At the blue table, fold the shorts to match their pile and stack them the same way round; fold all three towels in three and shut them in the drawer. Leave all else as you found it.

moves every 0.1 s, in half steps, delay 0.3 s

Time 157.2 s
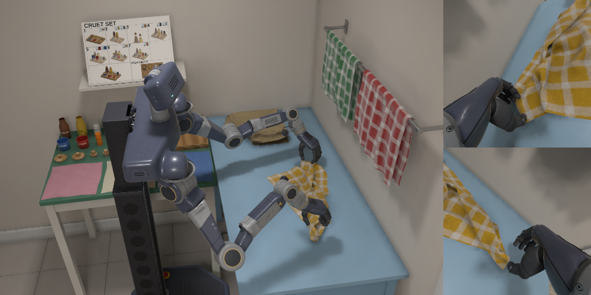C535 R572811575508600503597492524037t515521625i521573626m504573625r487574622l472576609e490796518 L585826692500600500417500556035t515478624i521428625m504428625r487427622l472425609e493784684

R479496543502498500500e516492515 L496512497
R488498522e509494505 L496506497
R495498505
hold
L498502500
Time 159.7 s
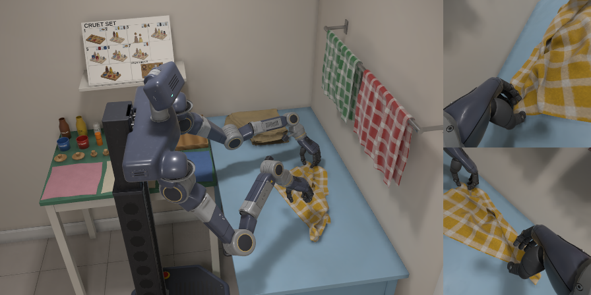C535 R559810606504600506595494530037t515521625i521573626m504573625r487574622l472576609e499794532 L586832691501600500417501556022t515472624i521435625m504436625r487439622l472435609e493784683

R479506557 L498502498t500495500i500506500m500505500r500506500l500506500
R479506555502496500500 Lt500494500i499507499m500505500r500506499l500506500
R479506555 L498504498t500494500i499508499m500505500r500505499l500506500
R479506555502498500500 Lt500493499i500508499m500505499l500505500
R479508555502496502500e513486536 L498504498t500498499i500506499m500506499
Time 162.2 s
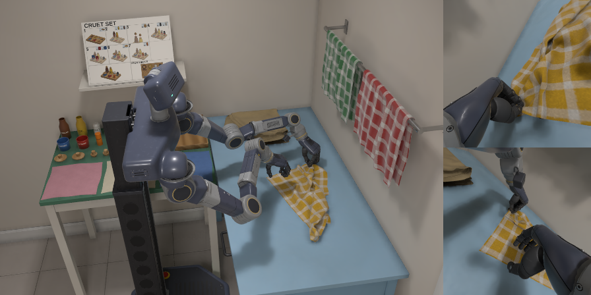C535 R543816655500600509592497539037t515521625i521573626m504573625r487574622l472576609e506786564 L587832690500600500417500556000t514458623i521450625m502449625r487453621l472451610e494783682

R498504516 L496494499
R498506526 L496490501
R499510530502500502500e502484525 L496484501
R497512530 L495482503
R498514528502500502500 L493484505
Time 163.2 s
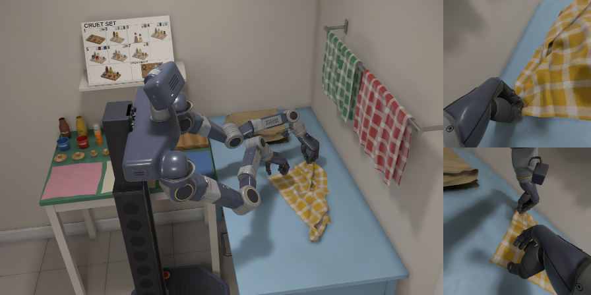C535 R543822666497599510592499539037t515521625i521573626m504573625r487574622l472576609e505783572 L585828692500600500417500556000t513457623i521452625m502449625r487453621l472451610e494783683

R498514510 L487490516
hold
L496498499
hold
R498500498
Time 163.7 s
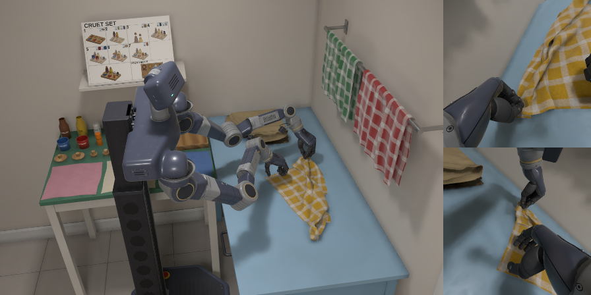C535 R543827671496599510592500539037t515521625i521573626m504573625r487574622l472576609e503782578 L582825698500600500417500556000t513457623i521452625m502449625r487453621l472451610e492783686

hold
R494506501498498500500
R490510502498496500500
R490512500498496500500
R492514499498496500500
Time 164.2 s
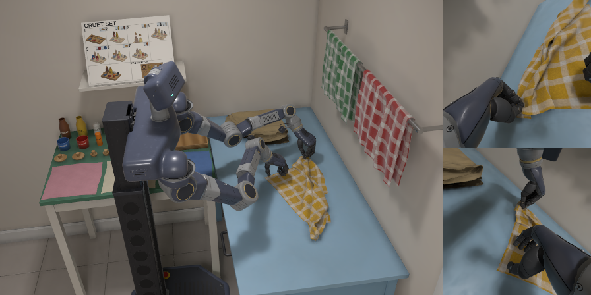C535 R543828671496599510592500539037t515521625i521573626m504573625r487574622l472576609e503782578 L582825698500600500417500556000t513457623i521452625m502449625r487453621l472451610e492783686

R494516499
R494516499
R496510497
hold
R496506497500500500500
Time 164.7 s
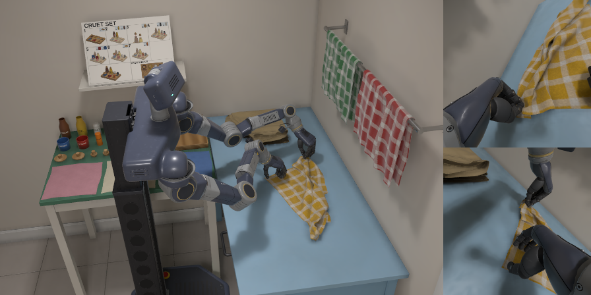C535 R541832672496600508591500542037t515521625i521573626m504573625r487574622l472576609e502783579 L582825698500600500417500556000t513457623i521452625m502449625r487453621l472451610e492783686

hold
Rt500505500i500495500m500497501r500495500l500495500
R500506498t500506500i500494500m500496501r500494500
Ri500494500r500494500l500495500
R500506498t500505500i500494500m500496501r500494500l500495500
R500506498t500505500i500494500m500496501r500494500l500495500
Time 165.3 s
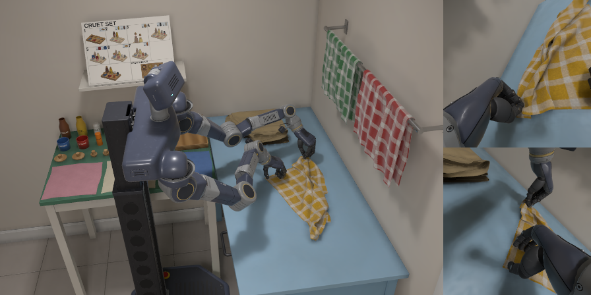C535 R541832672497600508591500542033t515523625i521570626m504571625r487571622l472573609e501783579 L582825698500600500417500556000t513457623i521452625m502449625r487453621l472451610e492783686

R500506498t500505500i500494500m500496501r500494500l500495500
R500506498t500505499i500493499m500495500r500494500l500495500
R503506496t500506499i500493499m500495500r500494500l500495500
R503506496t500505500i500494500m500496501r500494500l500495500
R502504498i500496500m500496501r500494500l500495500
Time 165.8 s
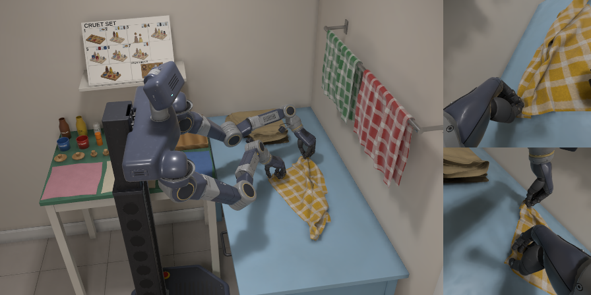C535 R542832672497600508591500542018t515530625i521561626m504564625r487561622l472565609e502783579 L582825698500600500417500556000t513457623i521452625m502449625r487453621l472451610e492783686

Rt500504500i500495500m500496501r500494499l501495500
R500506498t500505500i500495500m500496501r500494499l501495500
R502506498t500506500i500495500m500496501r500494500l500495500
R502506498t500506500i500495499m500496501l500495500
R502506498t500508499m500495500l500495500
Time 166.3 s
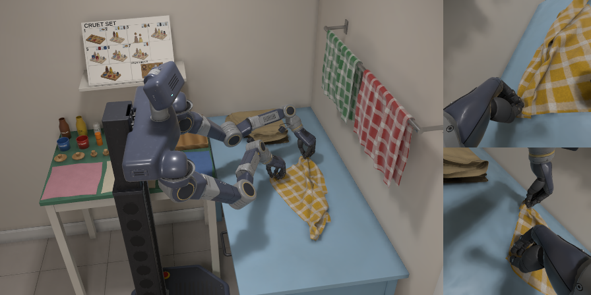C535 R543832673497600508591500542003t515536625i521552626m504555625r487551621l473556609e502782580 L582825698500600500417500556000t513457623i521452625m502449625r487453621l472451610e492783686

R503506496t500509499m500495500l500496500
R503506496m500496500
Rt501506499i499498499m500499500
Rt502519493i498491496m500496498
Rt504533484i498484492m501493495
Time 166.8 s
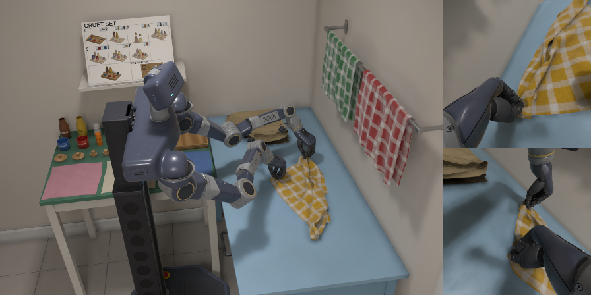C535 R544832673496600508591500542000t514539626i522548625m504549626r487547622l472550609e502781581 L582825698500600500417500556000t513457623i521452625m502449625r487453621l472451610e492783686

Rt506541477i497480489m501490494
hold
hold
Rt507535480
Rt506534480i496479489
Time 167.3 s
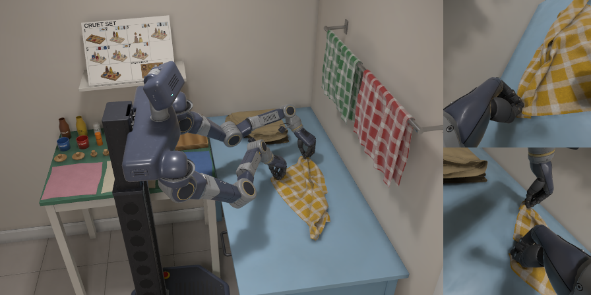C535 R544832673496600508591500542000t513545624i521548625m505548625r487547622l472549609e502781581 L582825698500600500417500556000t513457623i521452625m502449625r487453621l472451610e492783686

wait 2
R496498497
R495490495
R495480491
R494472487
R491472482
R489476482e511500483
R490484484e510498485
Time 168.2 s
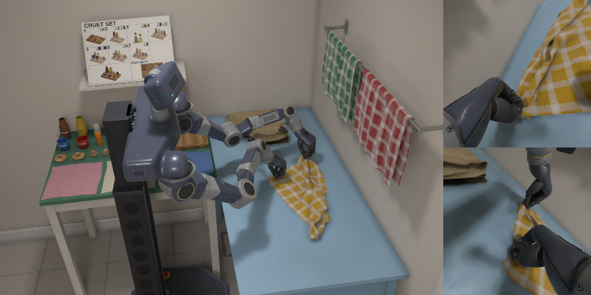C535 R543830672496600508591500542000t514546624i522549625m506548625r487547622l472549609e502782580 L582825698500600500417500556000t513457623i521452625m502449625r487453621l472451610e492783686

R492488487
Rt501504499i499497499m499501500r500504500l500504500
hold
Rt501498501i499500500m499502500
Rt501501499m499501500
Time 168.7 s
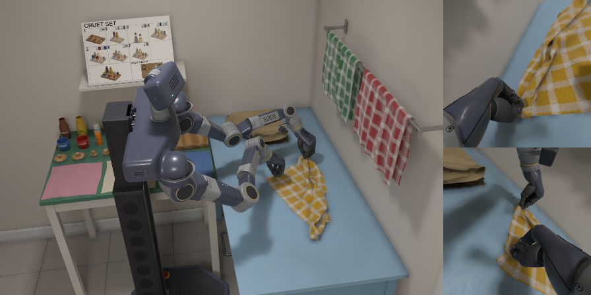C535 R541825669496600508591500542000t514546624i522549625m506548625r487547622l472549609e504782575 L582825698500600500417500556000t513457623i521452625m502449625r487453621l472451610e492783686

R496498497i500499499
Rt500501499
Rt501502499
Rt501503499
Ri500498500
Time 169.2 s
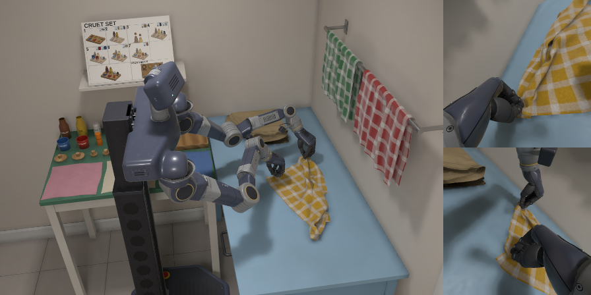C535 R541825668496600508591500542000t514543624i522551626m504550625r487551622l472553609e504782575 L582825698500600500417500556000t513457623i521452625m502449625r487453621l472451610e492783686

R500500500t500498500i500503501m500505501r500505501l499504501
R502500502500502500500t500483501i501515502m499518502r500515501l498516502
R502500502498502498500t500473501i501527501m499528501r500526501l500526501
R502500502498502498500t500471500i500528500m500521500r500526499l501522500
R504500503498504500500t500482499i499518497m501514498l501512499
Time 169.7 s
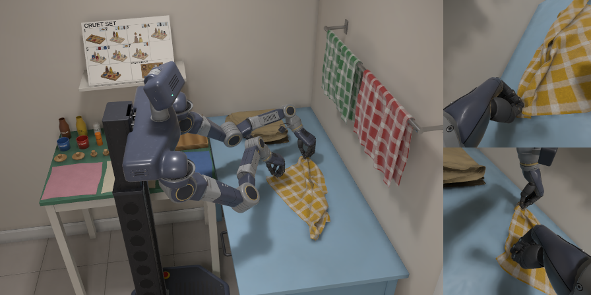C535 R541825669496600508591500542000t514542624i522552626m504553626r487554622l471556610e504782575 L582825698500600500417500556000t513457623i521452625m502449625r487453621l472451610e492783686

R504498503m501507499l501507498
R502500502498502498500i499503499
R502502500498502498500t501500500i499500499l501503499
R502500500498502500500
R502500502498504500500
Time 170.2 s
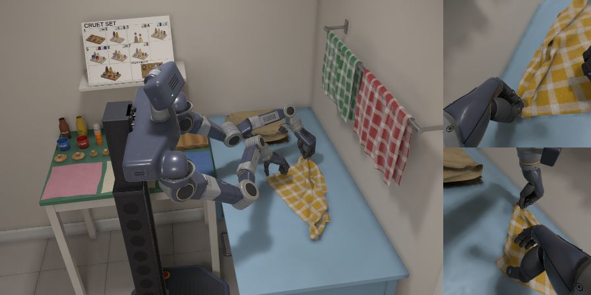C535 R543825670497600506592500539054t514512624i522582626m504581625r487582622l472582610e504781578 L582825698500600500417500556000t513457623i521452625m502449625r487453621l472451610e492783686

R502500502
R502500502498502498500
R504500503
R502500502498502500500
R500504500
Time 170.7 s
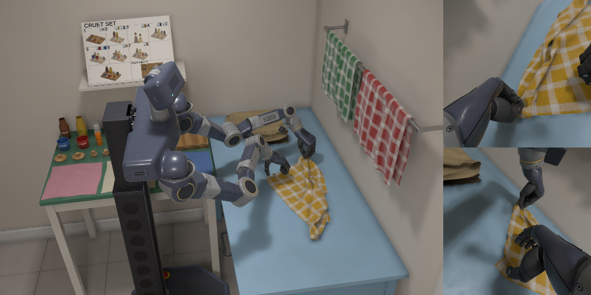C535 R544826671498600504593500537054t515512624i521581625m504582625r487583622l472584609e503780580 L582825698500600500417500556000t513457623i521452625m502449625r487453621l472451610e492783686

R498506500
R498512498
R499516496
R498518498
R498518498
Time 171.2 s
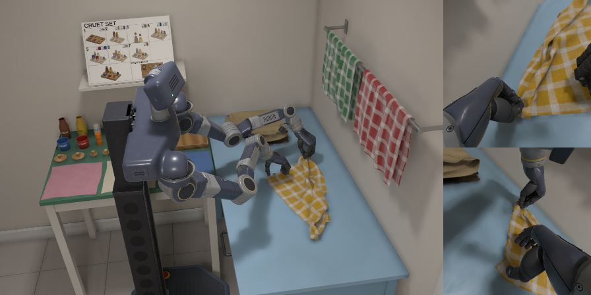C535 R544827672498600503593500536054t515512624i521581625m504582625r487583622l472584609e503778583 L582825698500600500417500556000t513457623i521452625m502449625r487453621l472451610e492783686

R498514498
R498510498
hold
hold
R498504498t500506500i500495500m500495500r500495500l500495500
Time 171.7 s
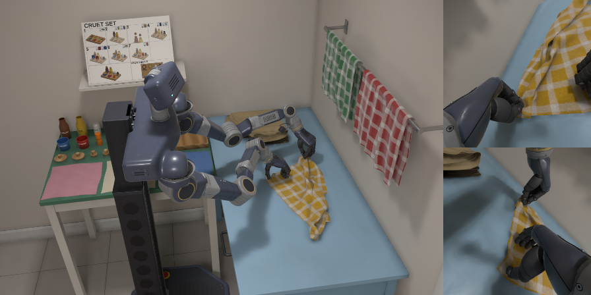C535 R545832671499600503593500536054t515512624i521581625m504581625r487583622l472584609e502780583 L582825698500600500417500556000t513457623i521452625m502449625r487453621l472451610e492783686

hold
R498504498i500495500r500495500l500495500
Rt500504500i500496500m500496500r500495500l500495500
R499504496500502500500t500504500i500496500m500496500r500495500l500495500
Ri500496500m500496500r500495500l500495500
Rt500504500i500496500m500496500r500495500l500495500
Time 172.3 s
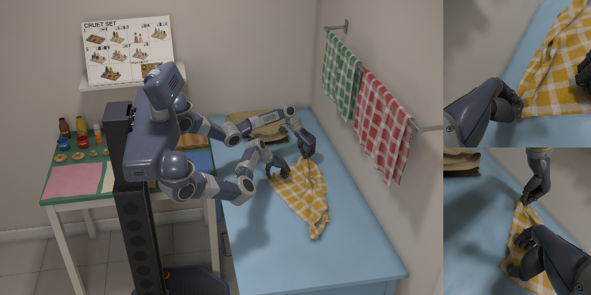C535 R545832672499600503593500536046t515516624i521577625m504577625r487578622l472579609e502780583 L582825698500600500417500556000t513457623i521452625m502449625r487453621l472451610e492783686

Rt500504500i500496500m500496500r500494500l500495500
Rt500504500i500496500m500496500r500495500l500495500
Rt500505500i500496500m500496500r500494500l500495500
Ri500496500m500496500r500494500l500495500
Rt500505500i500496500m500496500r500494500l500495500
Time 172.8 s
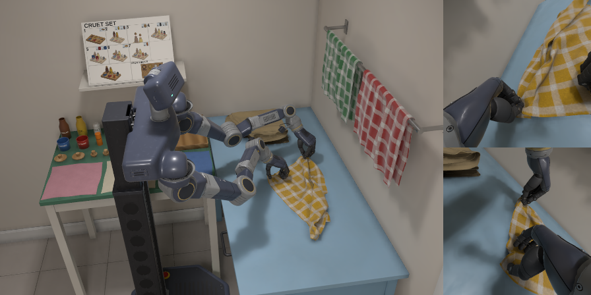C535 R545832672499600503593500536037t515519624i521570625m504571625r487570622l472571609e502780583 L582825698500600500417500556000t513457623i521452625m502449625r487453621l472451610e492783686

Rt500505500i500496500m500496501r500494500l500495500
Rt500505500i500496500m500496501r500494500l500495500
Rt500506500i500496500m500496500r500494500l500495500
Rt500506500i500496500m500495500r500494500l501495500
Rt500506500i500496500m500495500r500494499l501495500
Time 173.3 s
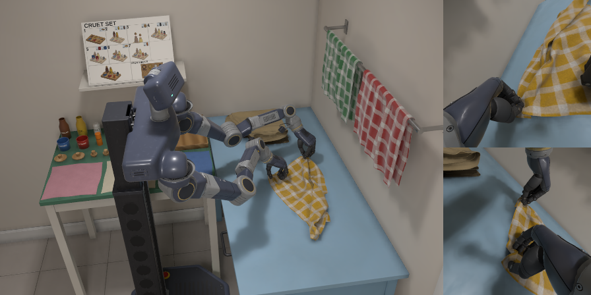C535 R545832672499600503593500536026t515523624i521564625m504565625r487561622l472563609e502780583 L582825698500600500417500556000t513457623i521452625m502449625r487453621l472451610e492783686

Rt500506500i500495500m500495500r501493499l500495500
Rt500506500i500495500m500495500r501494500l500495500
Rt500506500i500495500m500495500r500495500l500495500
Rt500507500i500495500m500495500l500495500
Rt500507500i500494500m500495500
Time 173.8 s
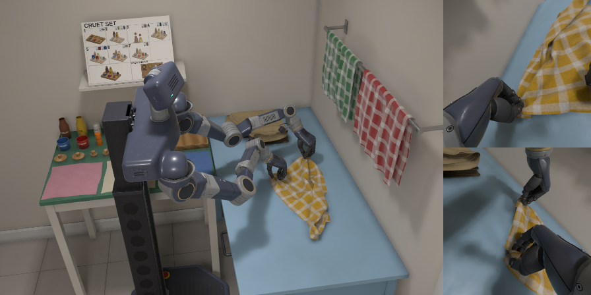C535 R545832672499600503593500536012t515530625i521558625m504557625r487552622l472555609e502780583 L582825698500600500417500556000t513457623i521452625m502449625r487453621l472451610e492783686

Rt500503499i500494499m500494499
Rt501506498i500493498m500495499
Rt502523493i499489496m501494497
Rt504537485i498483492m501491495
Rt505543478i497479489m501489493
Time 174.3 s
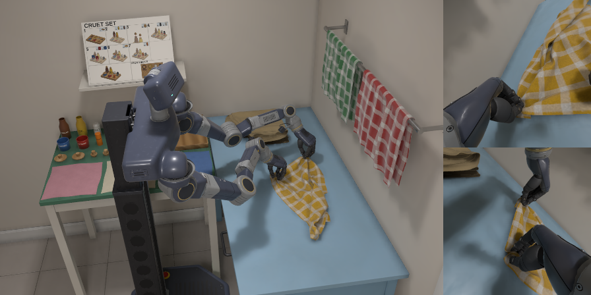C535 R545832672499600503593500536004t515533626i521553626m503552626r487547622l472549609e502780583 L582825698500600500417500556000t513457623i521452625m502449625r487453621l472451610e492783686

hold
R498506498m503489494
R498506498
R498506498
Rt504537480
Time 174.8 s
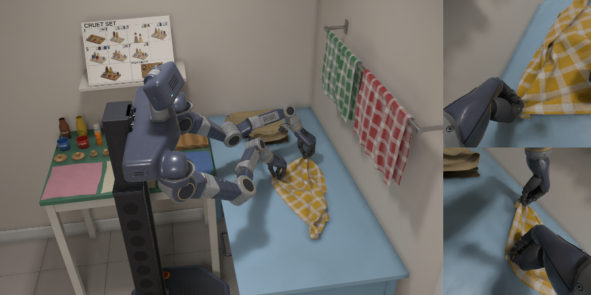C535 R545832672499600503593500536000t516539624i521552626m501550625r487547622l472549609e502780583 L582825698500600500417500556000t513457623i521452625m502449625r487453621l472451610e492783686

R501506496
hold
hold
R501508496
hold
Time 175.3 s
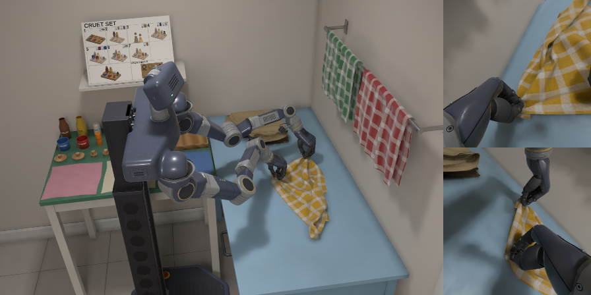C535 R545832672499600503593500536000t517540624i522552626m506551626r487547622l472549609e502779583 L582825698500600500417500556000t513457623i521452625m502449625r487453621l472451610e492783686

R501506496
hold
hold
R501506496
hold
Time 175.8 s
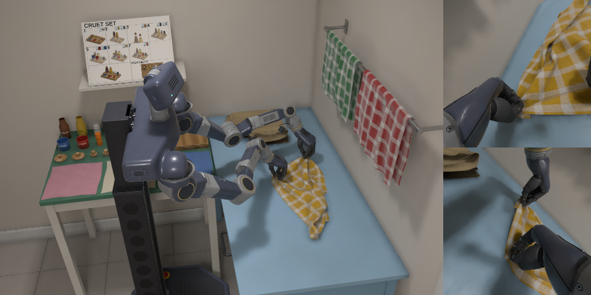C535 R546832672499600503593500536000t517540624i522551626m506551626r487547622l472549609e502779584 L582825698500600500417500556000t513457623i521452625m502449625r487453621l472451610e492783686

R500506498
hold
hold
hold
hold
hold
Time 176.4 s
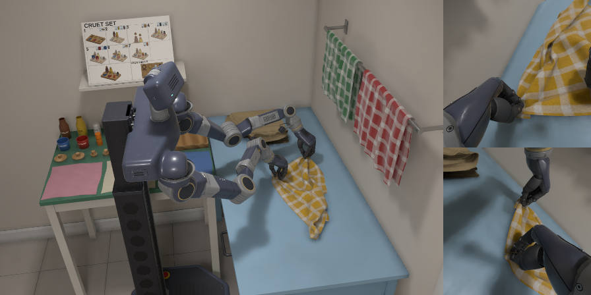C535 R546832672499600503593500536000t517540624i522551626m506551626r487547622l472549609e501779584 L582825698500600500417500556000t513457623i521452625m502449625r487453621l472451610e492783686

R501508496
hold
R499506496
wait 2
R497490491498498500500 L497492495
R498472488498496500500 L495484491500498500500
R499452484498496498500 L492476485500496500500
R499438478496494497500 L491466480500496500500
R500436474496490499500 L487462478500494498500
R501440470498488500500e525486471 L487462478500494498500
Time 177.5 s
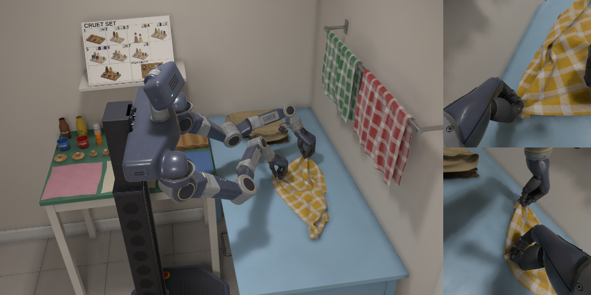C535 R546829671499600502593500537000t517540624i522552626m506551626r487547622l472549609e502779583 L582824697500600500417500556000t513457623i521452625m502449625r487453621l472451610e492784686

R504442464498486498500 L487458478498492498500t507471483
R504444460499482496500 L486454475498490498500
R505448456498480498500 L484450473499490496500
R505450452498482498500 L484448471499490496500e494508501
R508450451500482498500 L484446471498490498500
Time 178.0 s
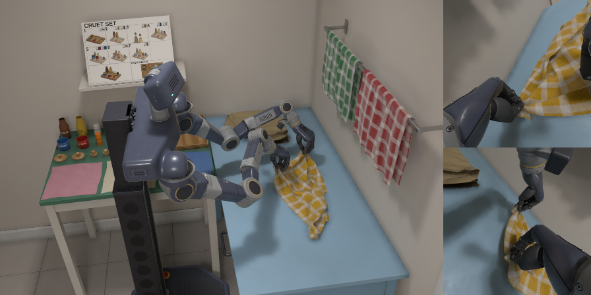C535 R547811663502600500588499547000t517540624i522552626m506551626r487547622l472549609e509777572 L579813691502600499413502550000t513454622i521452625m502449626r487453621l472451610e488788684

R508450449500480498500 L480446471496490497500
R509452445498480498500 L481448469497490495500
R509456443498482498500 L481452467499490496500
R509460445500482498500e512492451 L479454464498490498500
R509462445501480496500 L477458464498488498500
